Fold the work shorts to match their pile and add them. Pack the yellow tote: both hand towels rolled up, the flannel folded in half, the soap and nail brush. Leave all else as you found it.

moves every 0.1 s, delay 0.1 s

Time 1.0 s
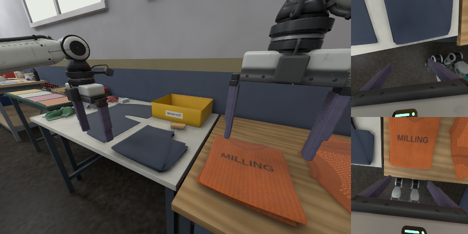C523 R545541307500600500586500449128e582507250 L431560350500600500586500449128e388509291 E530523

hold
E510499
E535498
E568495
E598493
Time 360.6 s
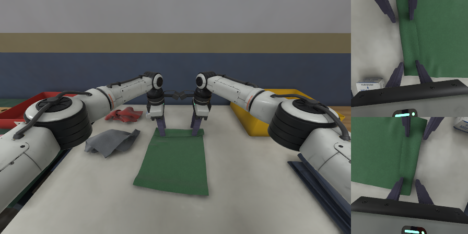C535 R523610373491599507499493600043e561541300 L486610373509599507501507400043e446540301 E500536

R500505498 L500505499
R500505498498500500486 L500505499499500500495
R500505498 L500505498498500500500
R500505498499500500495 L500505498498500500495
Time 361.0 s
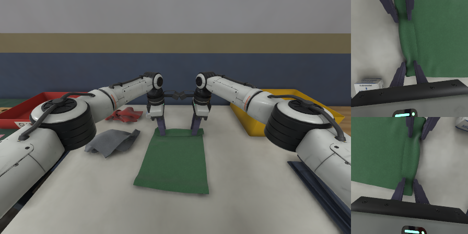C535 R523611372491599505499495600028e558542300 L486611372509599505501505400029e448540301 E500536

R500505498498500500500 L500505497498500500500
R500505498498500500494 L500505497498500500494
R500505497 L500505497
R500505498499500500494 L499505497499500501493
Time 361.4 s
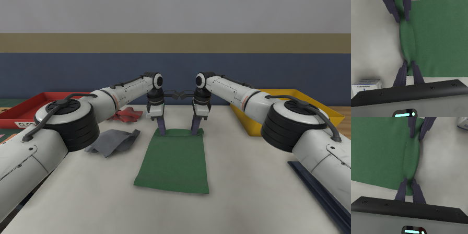C535 R523611371491600502499498600017e558542300 L486611371510599503501503400018e449541301 E500536

R500504497 L499505497
R500505497499500499494 L499505497499500500495
R500505497
R500504497499500500495 L499505497498500500495
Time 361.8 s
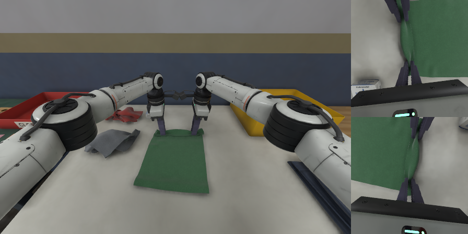C535 R523611370491600502499498600011e558542300 L486611370509600502500502400009e447540301 E500536

R500504497498500500495 L499505496498500500495
R500505497498500500495 L499504496
R500504497500500500495
R500503497501500500500 L499504498500500501500
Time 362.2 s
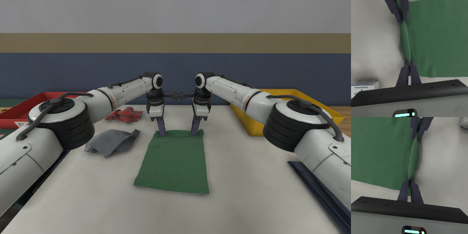C535 R523611369491600500499499600009e559542300 L486611369510600501500501400008e446540301 E500536

R501503498501500500500 L499503498501500501500
R501503499501500500500 L499503498501499500500
Re505501501 L499503498e492495500
L499503498500500500500
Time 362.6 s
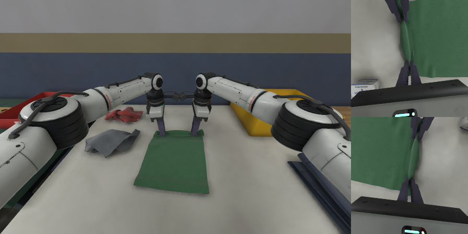C535 R523611369491600503499497600009e563541300 L486611369509600503501503400008e443540301 E500536

hold
hold
R501497499507501499500 L499498499506500501500
R501492497513501499500e543487495 L499492498512500501500
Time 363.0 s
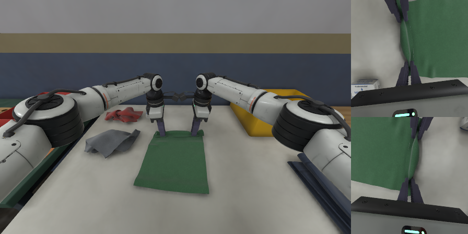C535 R523611369491600503499497600009e564542300 L486611368510599504500504400008e441538301 E500536

R501490495515501500500 L499490496515501500500
R500491494515501501500 L499491496516501500500
R500492494516501501500 L499492496516501500500
R500493493516501500500 L499493495515501500500
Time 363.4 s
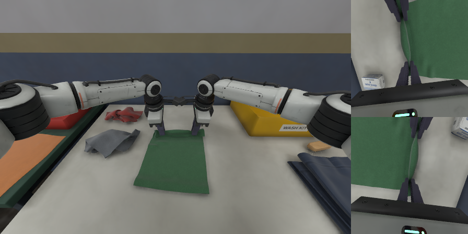C535 R523607367492597524501476597009e581537297 L485607367509596525499525403008e425532299 E500536

R500495493516501500500 L499495494515501500500
R500496493515501500500 L499497494516501500500e483489493
R500498493515501500500 L499498495516501500500e485491493
R500500493516501500500 L499499494516501500500e489495495
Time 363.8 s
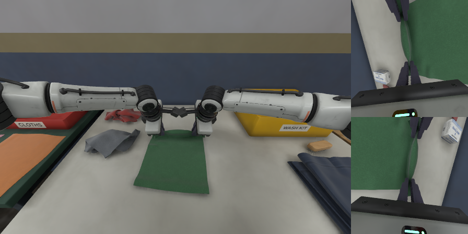C535 R523605364492588547502453588009e591535293 L485605364510588547498547412007e416527296 E500536

R500502492516501499500 L499502494516501500500
R500503492516501499500 L499502494516501500500
R500504493516501499500e503509499 L499504494516501500500
R500504493516501500500e501511500 L499505494516501500500
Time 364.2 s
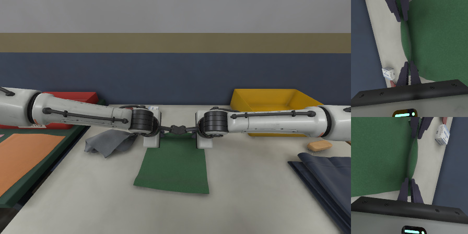C535 R523605360494574567503433574009e596537291 L485605362511574566497566425007e411527295 E500536

R500505492516501499500 L499505494517501499500
R500505492515501499500 L500505494516501499500
R499504494510501500500 L500504496510500500500
L500502498504500500500
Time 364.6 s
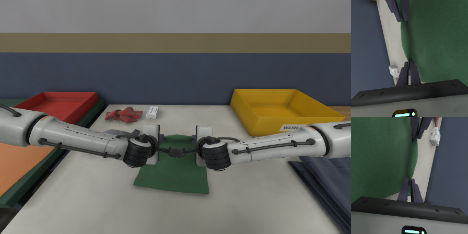C535 R522607357495557582503418557008e595543291 L485607359514557581497582443007e409535295 E500536

L500501500
hold
R501500501500500500507
L500500500
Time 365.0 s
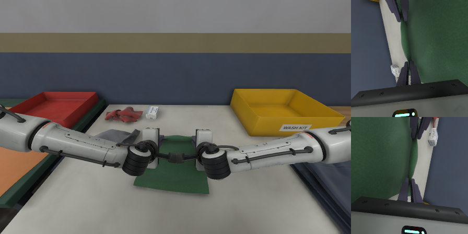C535 R522607356495554584503416554008e595545291 L485607358514554583497584446007e409536295 E500536

R500499500499500500514 L500499500499500500505
hold
R500501498498500500494 L500499500499500500510
R500500499498500500500 L500499500499500500500
